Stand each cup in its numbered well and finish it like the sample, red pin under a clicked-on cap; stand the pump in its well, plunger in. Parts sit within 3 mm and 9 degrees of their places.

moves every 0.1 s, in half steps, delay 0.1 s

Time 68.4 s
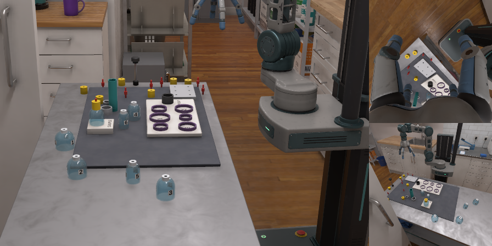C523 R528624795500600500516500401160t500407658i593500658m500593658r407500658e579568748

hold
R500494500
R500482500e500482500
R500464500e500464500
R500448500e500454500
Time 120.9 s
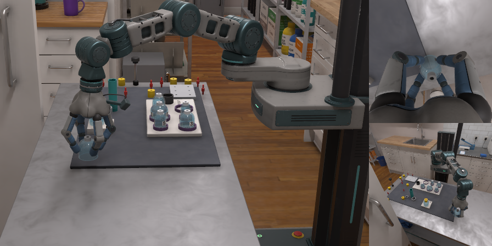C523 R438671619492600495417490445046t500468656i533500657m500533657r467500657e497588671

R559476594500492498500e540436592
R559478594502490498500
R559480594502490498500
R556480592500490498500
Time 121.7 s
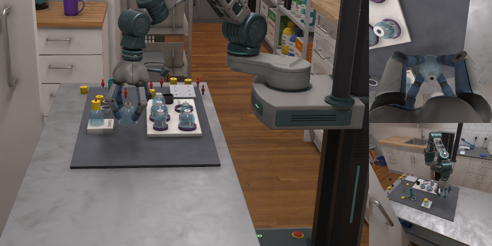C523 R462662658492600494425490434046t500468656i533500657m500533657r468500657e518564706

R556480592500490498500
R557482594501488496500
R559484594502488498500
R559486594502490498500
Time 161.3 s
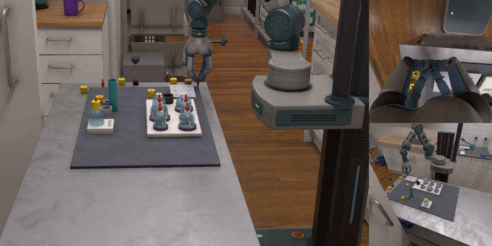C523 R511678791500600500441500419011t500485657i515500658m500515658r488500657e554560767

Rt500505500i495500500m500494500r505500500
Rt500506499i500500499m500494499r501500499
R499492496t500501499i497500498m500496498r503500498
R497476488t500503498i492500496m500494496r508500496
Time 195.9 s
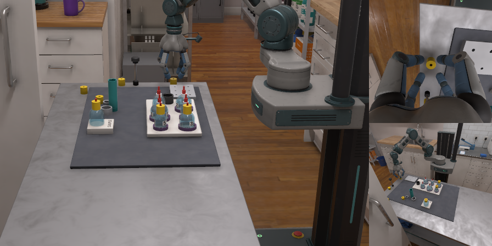C523 R488680804500600500441500419048t500467658i534500657m500534657r466500658e536571775

R500530500
R500520500t500513500i488500500m500489501r513500500
Rt500506500i489500500m500488500r506500499
Rt500506500i495500500m500495500r506500500
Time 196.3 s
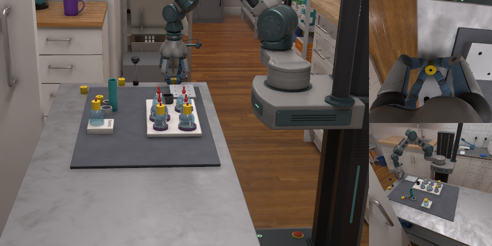C523 R488686804500600500441500419024t500480658i522500658m500523658r479500658e535573776

R500500498t500502499i498500499m500498499r504500499
Rt500510494i486500492m500487492r516500492
Rt500516490i476500485m500476486r525500485
Rt500514492i478500487m500478488r522500487
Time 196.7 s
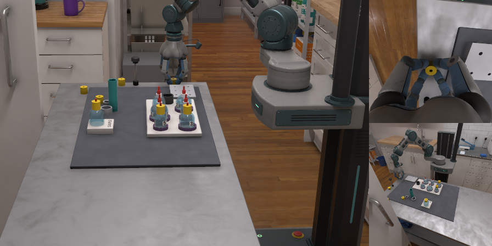C523 R488686804500600500441500419020t500482657i520500658m500521658r481500658e535573775

R502496498t500512494i480500489m500480490r521500489
R502480491t500513493i478500488m500478488r522500487
R501464477t500514493r523500487
R505456446i477500487
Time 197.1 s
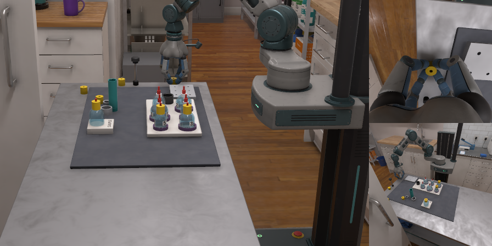C523 R488684803500600500441500419019t500482657i520500657m500521657r481500658e535572775

R506456415
R509460398
R510462392t500516492i474500485m500474485r526500484
R510464392t500518491i472500483m500472483r529500482
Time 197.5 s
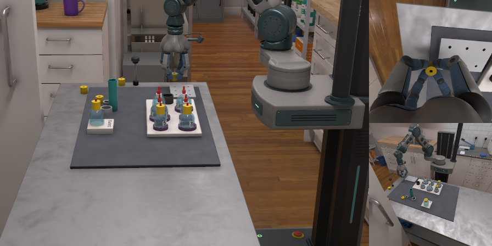C523 R489674785499600500441500419019t500482657i520500657m500521657r481500658e542561762

R509464390t500520489i469500480m500469480r532500479
R509464390
R510464392e532480458
R510464392e531484465
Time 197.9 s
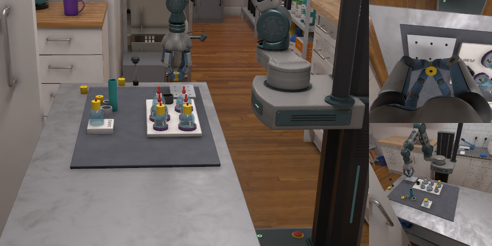C523 R491666762499600501441500419019t500483657i519500657m500520657r482500657e548555752

R509462390
R509462390
R509464390
R510464392
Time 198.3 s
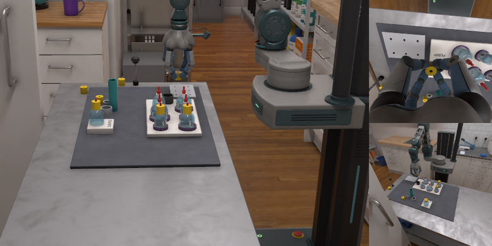C523 R494659739499600501441500419019t500483657i519500657m500520657r482500657e554552745

R510464392
R507466390
R507472390
R508486392
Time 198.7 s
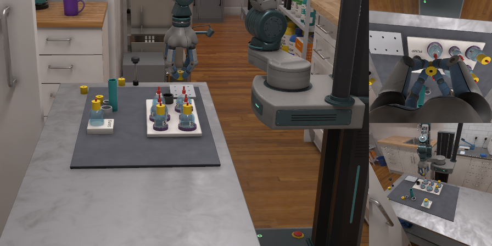C523 R496651716499600500441500419019t500483657i519500657m500520657r482500657e553551740

R508502404
R507522435
R503532465
R501524487
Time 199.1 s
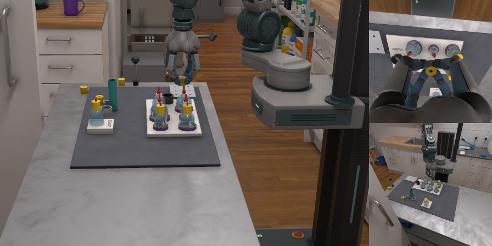C523 R497653699500600501441500419019t500483657i519500657m500520657r482500657e548552734

hold
Rt500516491i473500483m500473484r528500482
Rt500513494i478500488m500478488r523500487
hold
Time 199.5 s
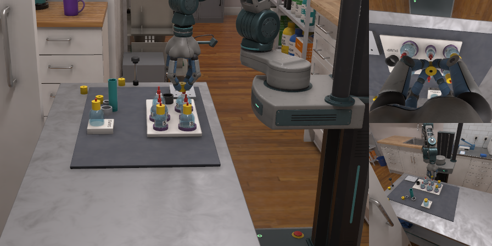C523 R497655698500600500441500419019t500482657i519500657m500520657r482500657e547552734

Ri477500487
R504502501
R515514503500500502500
R521528504
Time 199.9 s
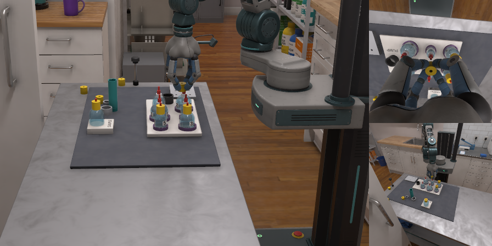C523 R498656698500600500441500419019t500482657i520500657m500520657r482500657e548552734

R517538503
R506542501
R502536500i478500488m500479488
R500526500t500514493i477500487m500477487r524500486
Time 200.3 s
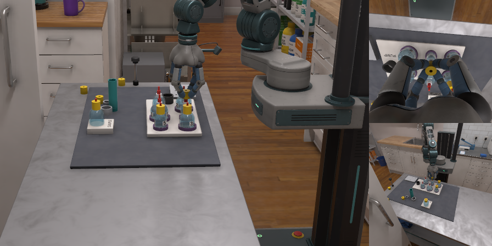C523 R500663698499600500441500419019t500482657i520500657m500520657r482500657e545553732

R500522500t500516491i474500484m500474485r527500483
R500520500t500513494i478500488m500479489r523500487e495508495
R500512500
R500508500t500515492i475500485m500475486r526500484
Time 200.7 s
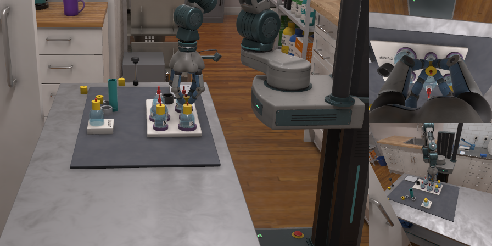C523 R501667698499600500441499419019t500482657i519500657m500520657r482500657e544554731

R500504500t500517491i472500483m500472483r529500482
R500498500t500519489i469500480m500470481r532500479
R500494500m500469481
R500490500t500516491i473500483m500473484r528500482
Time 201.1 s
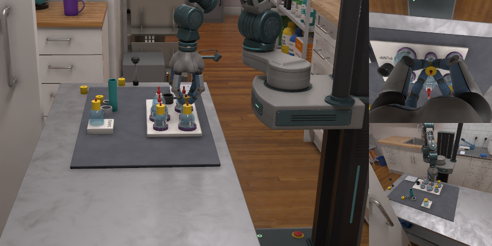C523 R501667698499600500441499419019t500483657i519500657m500520657r482500657e545554731

Rt500513494i477500488m500478488r523500487
hold
hold
hold
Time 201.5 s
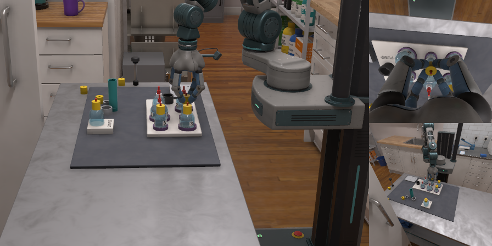C523 R501666698499600500441499419019t500482657i520500657m500520657r482500657e545553731

R500504500t500509495i483500491m500484492r517500491
R500508500t500503499i495500498m500495498r505500498
Rt500499500i501500500m500501500r499500500
R500502500t500497500i503500500m500503500r497500500
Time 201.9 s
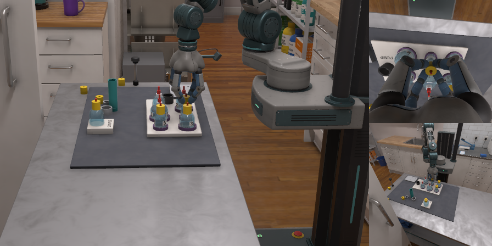C523 R501667698499600500441499419021t500481657i520500658m500521657r481500658e544554731

Rt500494500i505500500m500505500r494500500
Rt500488499i511500499m500511499r489500499
Rt500490500i508500500m500508500
Rt500494500m500504500r494500500
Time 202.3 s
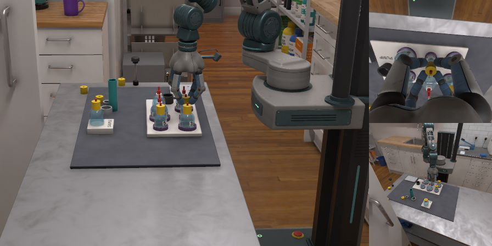C523 R500667698499600500441499419037t500472657i528500657m500529657r473500657e544554731

R500494500r498500500
R500476502
R495456507500504500500
R485434524500512500500
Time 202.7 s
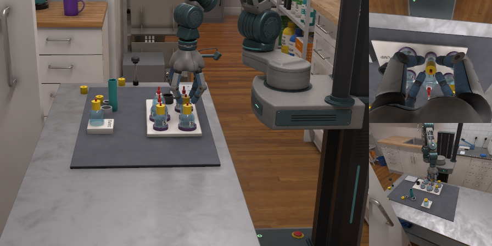C523 R500663699499600500441499419042t500469657i530500657m500531657r469500657e547553733

R472426543502518500500t500497500i503500500m500503500r497500500
R460434564502522500500
R452448580504526499500
R445462589504530499500r499500500
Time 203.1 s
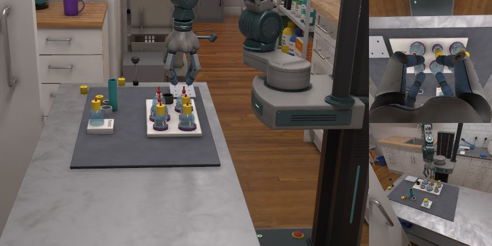C523 R494649709499600501431500428047t500467657i533500657m500533657r467500657e552551739

R442474592504530501500
R440482593504532501500
R442488592504534499500
R442492592506534501500
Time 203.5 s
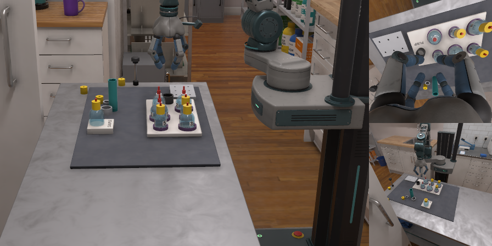C523 R482644728500600503416501445048t500466657i533500657m500533657r466500657e546552741

R440496595506534501500
R440498593504536501500e451522519
R440500593504536501500
R442504594506536501500
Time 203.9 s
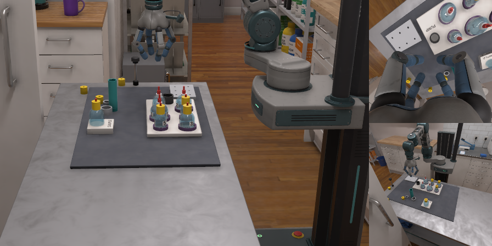C523 R470643748501600506405503468048t500466657i533500657m500533657r466500657e536557745

R442508592506536501500
R440512591506536501500
R442516592507536503500
R442524590507534503500
